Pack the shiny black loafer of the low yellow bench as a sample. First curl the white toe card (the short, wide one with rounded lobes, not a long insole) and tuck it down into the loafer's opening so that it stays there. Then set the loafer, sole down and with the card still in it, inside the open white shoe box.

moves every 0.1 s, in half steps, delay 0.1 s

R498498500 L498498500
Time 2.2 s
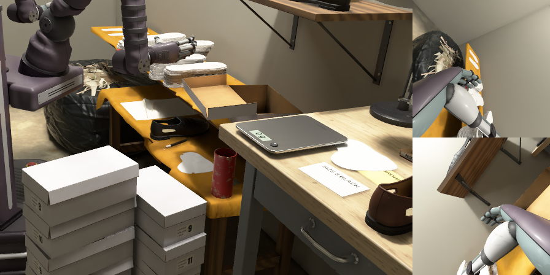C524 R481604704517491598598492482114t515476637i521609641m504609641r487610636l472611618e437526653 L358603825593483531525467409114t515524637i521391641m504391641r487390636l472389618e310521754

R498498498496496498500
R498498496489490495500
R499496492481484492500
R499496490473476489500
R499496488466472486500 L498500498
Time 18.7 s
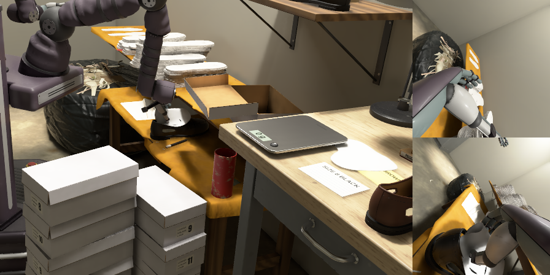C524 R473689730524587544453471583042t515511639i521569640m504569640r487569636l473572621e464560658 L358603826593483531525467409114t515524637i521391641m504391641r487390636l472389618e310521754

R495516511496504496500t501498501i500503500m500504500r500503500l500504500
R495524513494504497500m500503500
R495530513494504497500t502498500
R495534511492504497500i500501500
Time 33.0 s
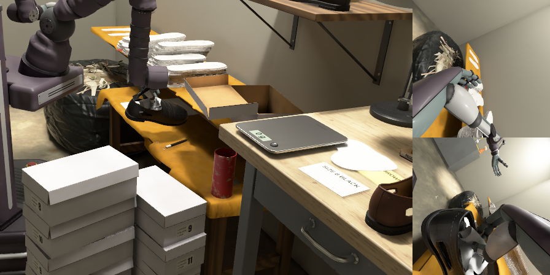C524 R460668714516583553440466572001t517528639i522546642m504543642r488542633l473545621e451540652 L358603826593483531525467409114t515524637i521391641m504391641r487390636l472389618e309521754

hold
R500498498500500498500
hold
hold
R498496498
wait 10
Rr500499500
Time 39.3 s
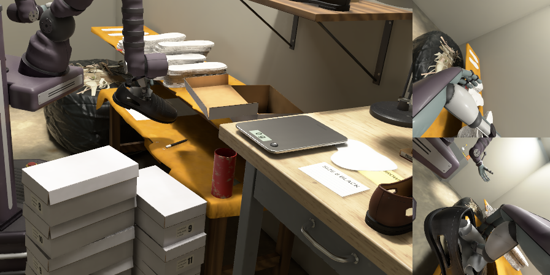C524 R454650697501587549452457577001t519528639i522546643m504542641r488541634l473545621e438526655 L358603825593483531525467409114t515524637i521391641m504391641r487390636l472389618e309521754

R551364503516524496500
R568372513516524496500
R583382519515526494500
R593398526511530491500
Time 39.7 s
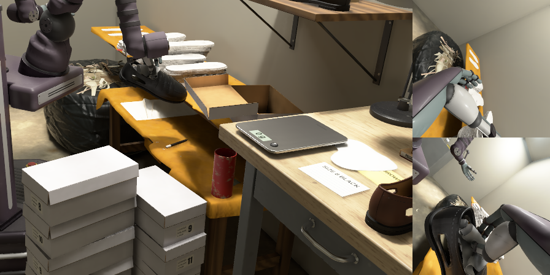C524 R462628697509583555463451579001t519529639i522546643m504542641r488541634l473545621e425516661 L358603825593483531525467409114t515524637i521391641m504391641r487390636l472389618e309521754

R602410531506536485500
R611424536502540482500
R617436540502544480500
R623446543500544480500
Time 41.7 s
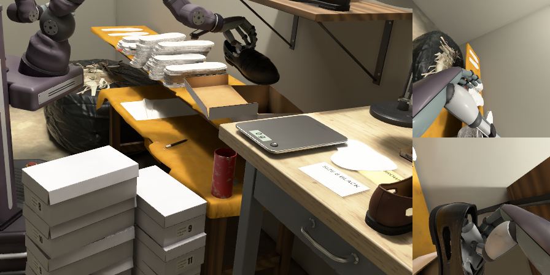C524 R550606696573568493549455575000t520529639i522547643m504541641r488540634l473545621e430518668 L358603826593483531525467409114t515524637i521391641m504391641r487390636l472389618e309521754

R544534409492552503500
R544536407492552503500i494473484
R543534411494550503500
R536528426494542503500r500499500
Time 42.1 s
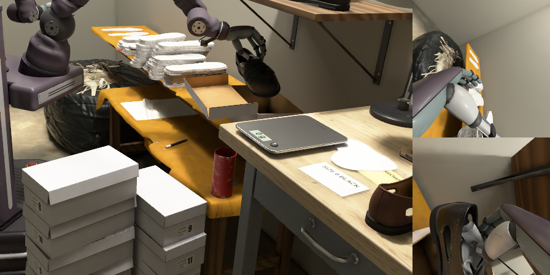C524 R557612681567569471568458560000t520529639i522547643m504541641r488540634l473545621e436522669 L358603826593483531525467409114t515524637i521391641m504391641r487390636l472389618e309521754

R526520443494530503500
R514510466496518500500
Rr500498499
hold
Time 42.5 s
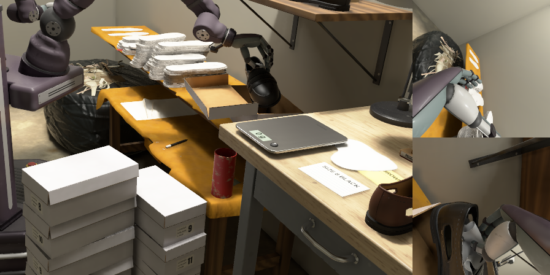C524 R562616670559569458579460546000t521529639i522547643m504541641r488540634l473545621e442526671 L358603826593483531525467409114t515524637i521391641m504391641r487390636l472389618e309521754

hold
Rr501498499
hold
R496496498498500502500
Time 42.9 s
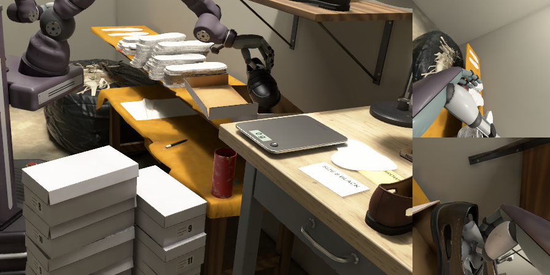C524 R562616669559568457580460545000t521529639i522547643m504541641r488540634l473545621e442527671 L358603826593483531525467409114t515524637i521391641m504391641r487390636l472389618e309521754

hold
hold
R498496498
hold
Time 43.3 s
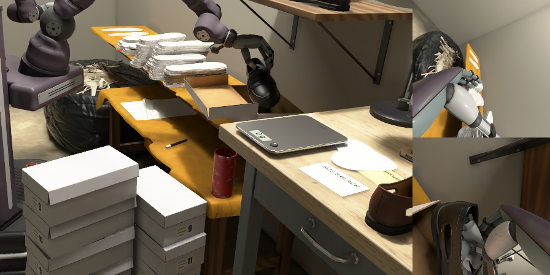C524 R562617669558568456580461545000t521529639i522547643m504541640r489539634l473545621e442526671 L358603826593483531525467409114t515524637i521391641m504391641r487390636l472389618e309521754

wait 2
R500498496504494504500
R503502492509488509500
R506508485516478514500m501490493
R508512481518472518500
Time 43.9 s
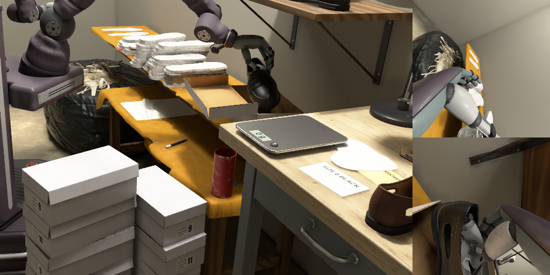C524 R563617669558570459580461547000t521529639i522547643m504540640r489539634l473545621e442526670 L358603826593483531525467409114t515524637i521391641m504391641r487390636l472389618e309521754

R508516479520468522500
R506518479521468524500
R506520479518472520500
R506524481516480516500
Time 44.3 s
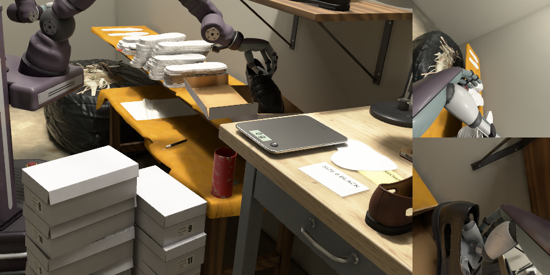C524 R564621667555580476576465555000t522530639i522547643m502539639r489539634l473545621e443528663 L358603826593483531525467409114t515524637i521391641m504391641r487390636l472389618e309521754

R506530483511486511500
R504542485509492509500
R505550487509494509500
R503554488509494509500
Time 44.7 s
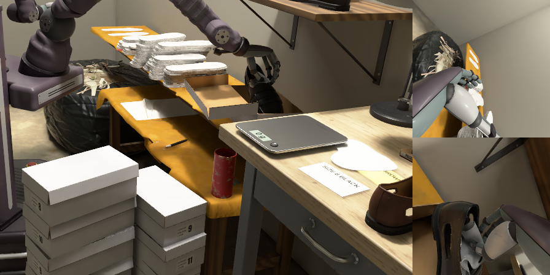C524 R565626665550586487573467560000t522530639i522547643m502539639r489539634l473545621e445534651 L358603826593483531525467409114t515524637i521391641m504391641r487390636l472389618e309521754

R503552492513494511500
R501550494515494512500
R500546500520494514500
R496546502522494518500
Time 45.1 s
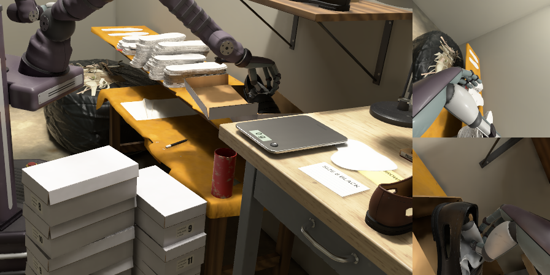C524 R566636664545589494573467560000t522530639i522547643m502539639r489539633l473545621e447542642 L358603826593483531525467409114t515524637i521391641m504391641r487390636l472389618e309521754

R495544507524494518500m503491495
R496540504524496516500
R496536504521500512500
R496534502517504510500
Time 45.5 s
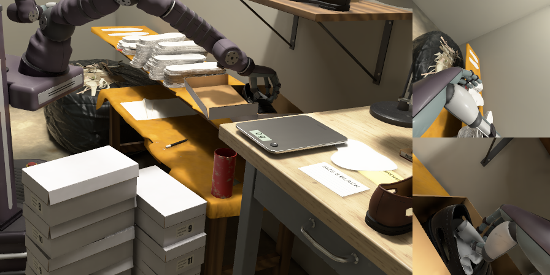C524 R565643666537593506574467559000t522530639i522546643m502541638r489538633l473545621e448555629 L358603826593483531525467409114t515524637i521391641m504391641r487390636l472389618e309521754

R498534502513506509500
R498534502513508509500
R498538502511508507500
R498538500511508507500
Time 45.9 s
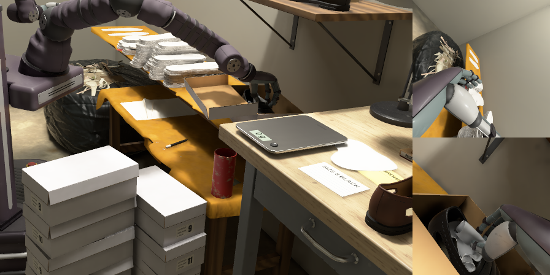C524 R566647667533594511576466555000t521530639i522546643m502542639r489539633l473545621e449561626 L358603826593483531525467409114t515524637i521391641m504391641r487390636l472389618e309521754

R496530498509508505500r500499500
hold
hold
hold
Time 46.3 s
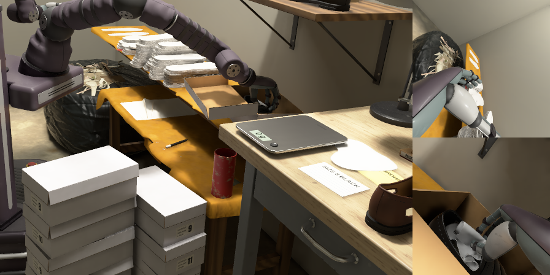C524 R566651668532594513579466551000t521529639i522545643m501543640r488541634l473545621e451562628 L358603826593483531525467409114t515524637i521391641m504391641r487390636l472389618e309521754

hold
hold
R496510498506500501500t500539483i495477486m504488494r501498499
R494508497t497527491i497487492m503494496r500502500l500504500
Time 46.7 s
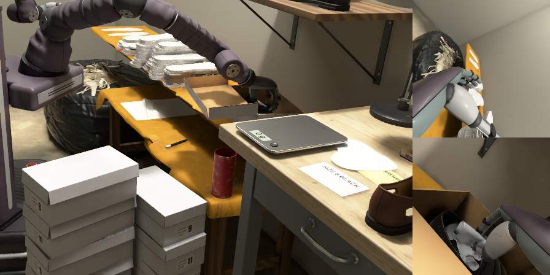C524 R566651668532594513579466551000t521529639i522545643m502543640r488541634l473545621e451561628 L358603826593483531525467409114t515524637i521391641m504391641r487390636l472389618e309521754

Rt495509498i500504498m500506499r500505500l500506499
Rt494499500i500509498m498510500r499511502l500510500
R494502499t494498500i500508498m500509499r500511501l500507500
R494498501t495496501i499506499m500507500r500510501l500507500
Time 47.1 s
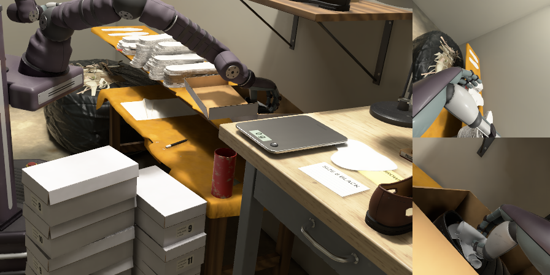C524 R565652667531594514580466550007t518531639i522553641m504552641r487551636l473554621e451562627 L358603825593483531525467409114t515524637i521391641m504391641r487390636l472389618e309521754

R494490499t495494501i499505500m500505500r500507500l500507500
R494478499500500500500t496493500
R494456497496502500500t496494500i500501500r500501500
R494436499494502499500t497496500
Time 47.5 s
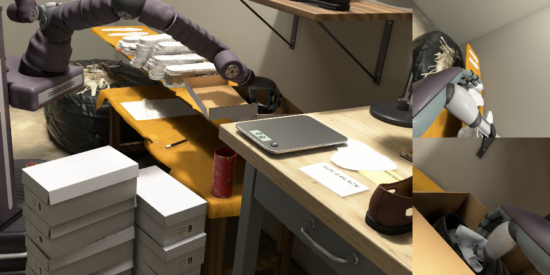C524 R565650667531594515580466550019t514525640i521559640m504558641r487559636l473561621e450562626 L358603825593483531525467409114t515524637i521391641m504391641r487390636l472389618e309521754

R488424499494504499500t498498500
R480422502492504499500t500500499
R460422502488506497500t502502500
R440420505484508498500t503503500
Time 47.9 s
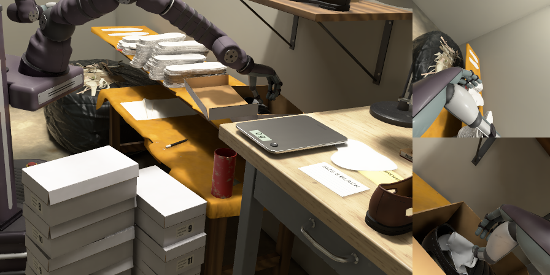C524 R563639667532594510581467549021t513523639i521559640m504559641r488559636l473562621e447552630 L358603825593483531525467409114t515524637i521391641m504391641r487390636l472389618e309521754

R412422506477512496500
R388424506475514497500
R374426506471516495500
R367424500471516495500
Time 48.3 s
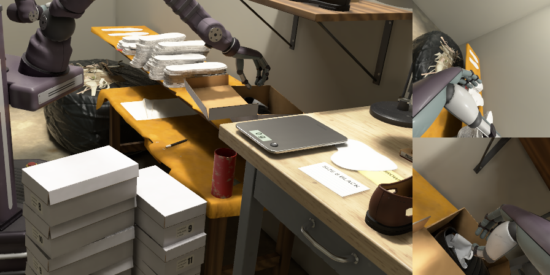C524 R550627668534594497583471548018t515525640i521559640m504559641r488559636l473562621e439530646 L358603826593483532525467409114t515524637i521391641m504391641r487390636l472389618e309521754

R367426500471516495500
R369428500473516495500
R390440502477514496500
R414456503482510498500
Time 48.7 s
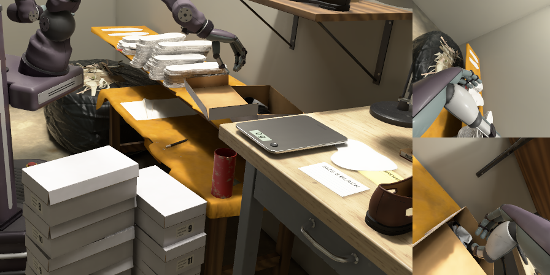C524 R530616667537591480586475545018t515525640i521559640m504559641r488559636l473562621e421513668 L358603826593483531525467409114t515524637i521391641m504391641r487390636l472389618e309521754

R446474502
hold
hold
hold
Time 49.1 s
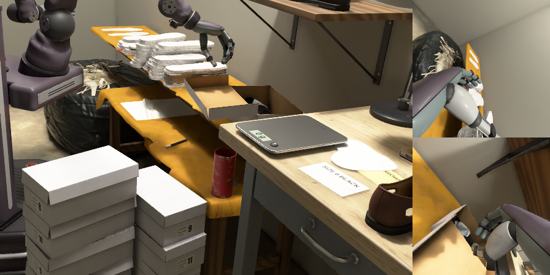C524 R521612667537589473587477543018t515525640i521559640m504559641r488559636l473562621e410508677 L358603826593483531525467409114t515524637i521391641m504391641r487390636l472389618e309521754

hold
hold
hold
hold
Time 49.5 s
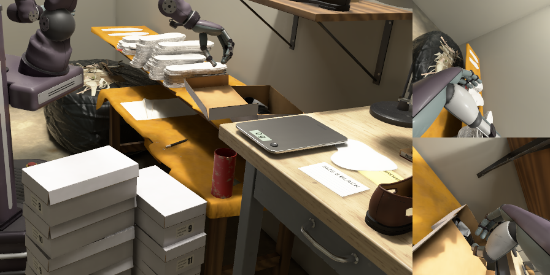C524 R521612667536589473587477543018t515525640i521559640m504559641r488559636l473562621e410508677 L358603826593483531525467409114t515524637i521391641m504391641r487390636l472389618e309521754

hold
hold
hold
hold
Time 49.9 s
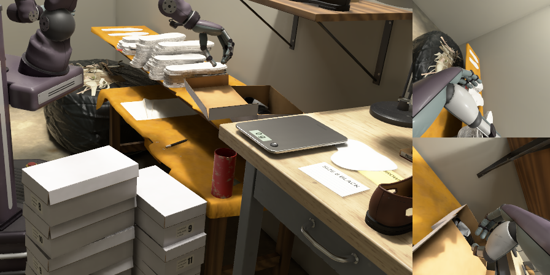C524 R521612667536589473587477543018t515525640i521559640m504559641r488559636l473562621e410508677 L358603826593483531525467409114t515524637i521391641m504391641r487390636l472389618e309521754

done
